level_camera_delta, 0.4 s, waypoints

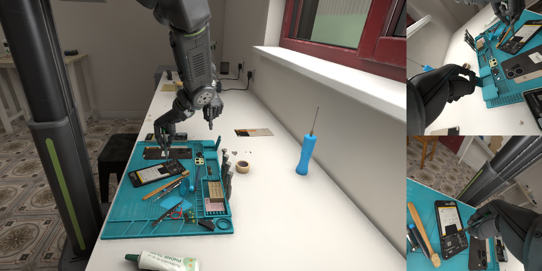R -104 334 598, 0 100 0, -95 0 32, 1, tips 11 33 104, 20 47 106, 5 45 105, -8 34 52, -18 34 47. L 26 338 781, -6 100 -1, -38 -1 92, 0, tips 28 -65 79, 24 -89 104, 5 -33 54, -8 -32 49, -18 -31 46. Base. Camera 1180, 1 45 89, 100 -2 0

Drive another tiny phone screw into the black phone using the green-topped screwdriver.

R501500503499409500499t501504499i499496499m500499500r500500500l500500500 L500500500500500500500t500500500i500497498m500500500r500500500l500500500 B500500500
